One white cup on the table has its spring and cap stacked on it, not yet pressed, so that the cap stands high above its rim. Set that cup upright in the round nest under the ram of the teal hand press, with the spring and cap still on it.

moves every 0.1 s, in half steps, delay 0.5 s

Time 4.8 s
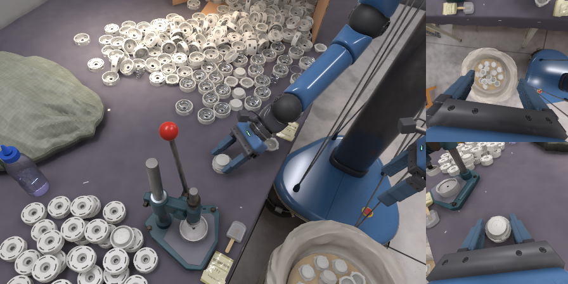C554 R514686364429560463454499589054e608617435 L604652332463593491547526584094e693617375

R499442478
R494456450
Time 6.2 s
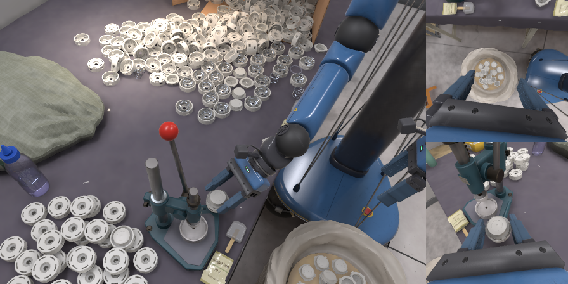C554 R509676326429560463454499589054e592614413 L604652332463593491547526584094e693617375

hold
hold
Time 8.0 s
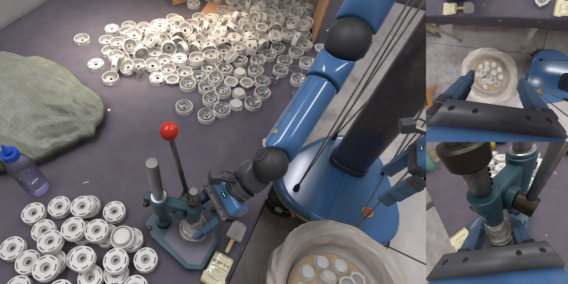C554 R496677315429560463454499589054e579604395 L604652332463593491547526584094e693617375

hold
hold
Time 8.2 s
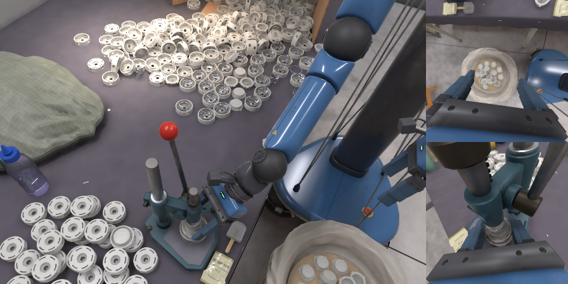C554 R496678315429560463454499589054e578604394 L604653332463593491547526584094e693617375

hold
hold
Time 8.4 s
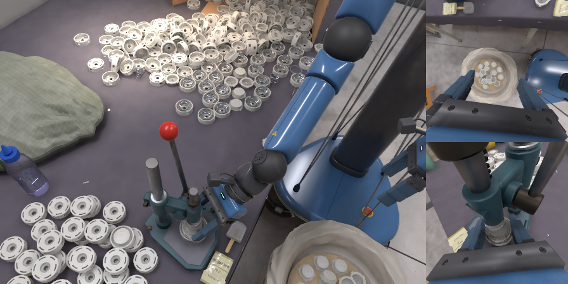C554 R496678315429560463454499589054e578604394 L604652332463593491547526584094e693617375

hold
R516494510
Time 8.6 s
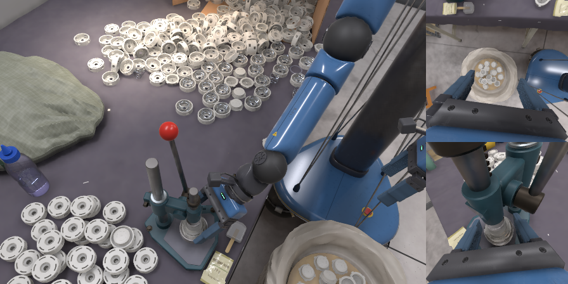C554 R496679315429560463454499589072e578604394 L604653332463593491547526584094e693617375

R535486519500500500505
R558474531
R573458537500500500518
R580450542
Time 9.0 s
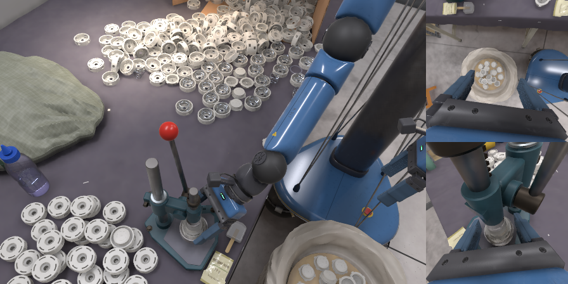C554 R496679315429560463454499589072e578604394 L604653332463593491547526584094e693617375

R575448539500500500519
R555460528
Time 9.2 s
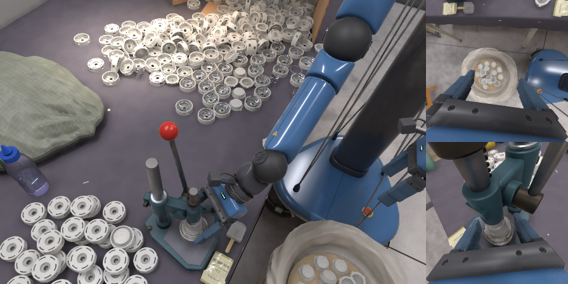C554 R498678317429560463454499589072e582607398 L604653332463593492547526584094e693617375

R533474517
R513488508
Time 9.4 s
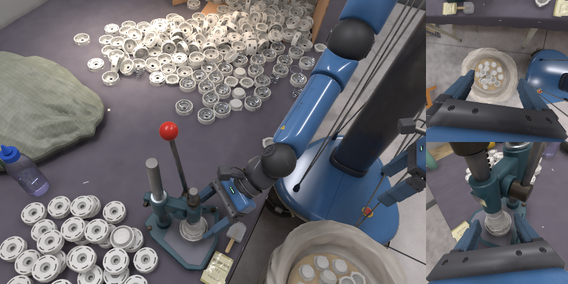C554 R505674320429560463454499589072e589612407 L604653332463593492547526584094e693617375

R502496502
hold
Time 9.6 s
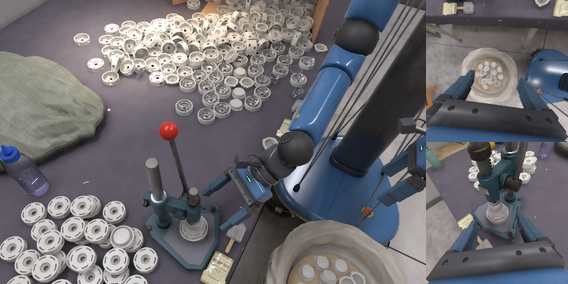C554 R514669325429560463454500589094e596615415 L604652332463593491547526584094e693617375

hold
hold
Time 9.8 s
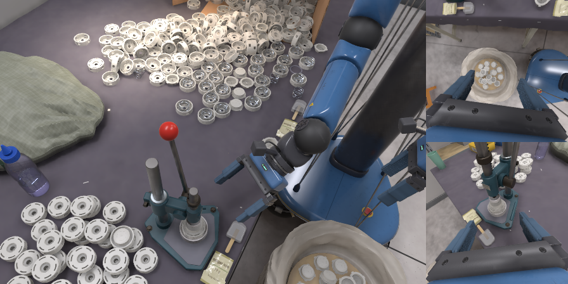C554 R519665327429560463454500589094e598616419 L604652332463593491547526584094e693617375

hold
hold
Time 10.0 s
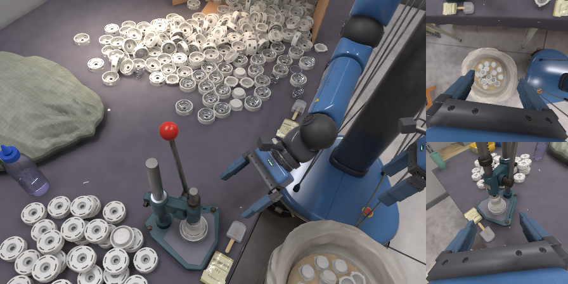C554 R520664328429560463454500589094e598616420 L604653332463593491547526584094e693617375

hold
hold
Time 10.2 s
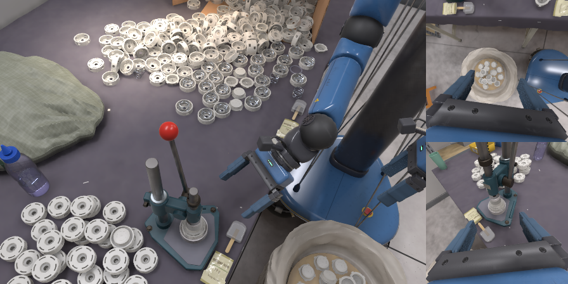C554 R520664328429560463454500589094e598616420 L604653332463593491547526584094e693617375

hold
hold
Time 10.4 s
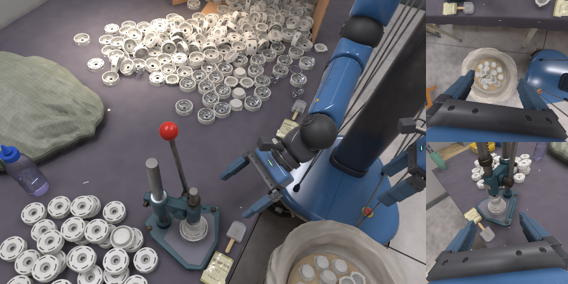C554 R520664328429560463454500589094e598616420 L604652332463593491547526584094e693617375

hold
hold
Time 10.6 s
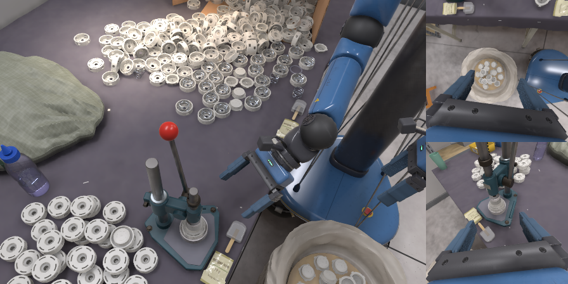C554 R520664328429560463454500589094e598616420 L604652332463593491547526584094e693617375

hold
hold
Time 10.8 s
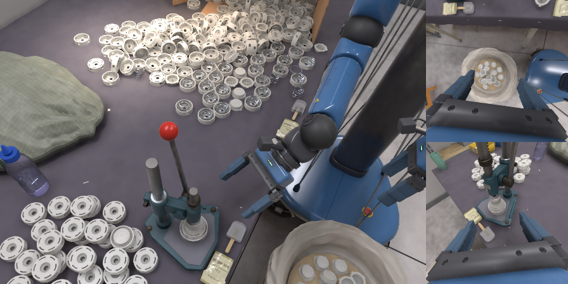C554 R520664328429560463454500589094e598616420 L604653332463593491547526584094e693617375

done
